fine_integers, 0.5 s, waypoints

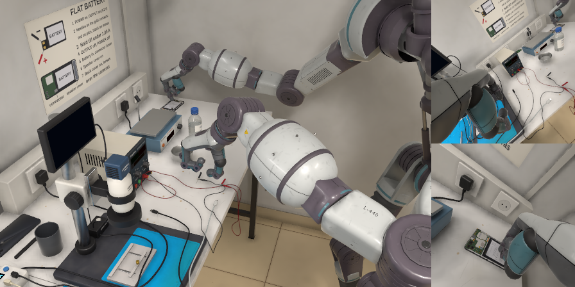R 586 -866 53, -4 -4 -100, 75 -67 0, 0, tips 30 55 100, 26 61 154, 8 54 94. L 646 -21 225, 0 -1 -100, -73 69 0, 12, tips 24 -36 134, 26 -81 135, 9 -55 92. Base. Camera 842 832 872, -22 -82 -53, -97 26 0
58582,-86597,5254,28470,12731,-849,0,2985,5535,9969,2590,6094,15384,846,5428,9357,64641,-2098,22452,12414,-28816,101,1169,2401,-3574,13363,2601,-8107,13537,872,-5458,9240,0,0,0

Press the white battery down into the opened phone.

57893,-84616,2500,28468,12736,-845,0,2931,5493,9923,2506,5991,15369,844,5425,9336,64667,-2119,22442,12580,-28774,119,1173,2403,-3554,13366,2602,-8113,13533,872,-5459,9250,-7,-24,-1
